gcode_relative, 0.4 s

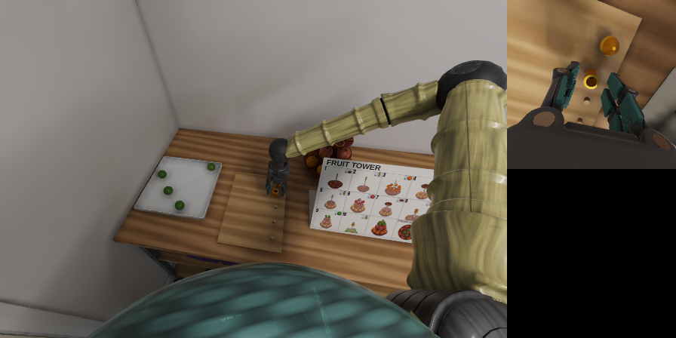R 627 -229 59, -1 0 -100, -37 -93 1, 48. Base. Head -13 50. Camera 126 -18 822, 63 -14 -76, -22 -98 0

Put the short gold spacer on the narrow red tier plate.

G91 G1 X-0.1 Y0.0 Z-10.9 A0.0 B0.1 C-0.1 S7.8
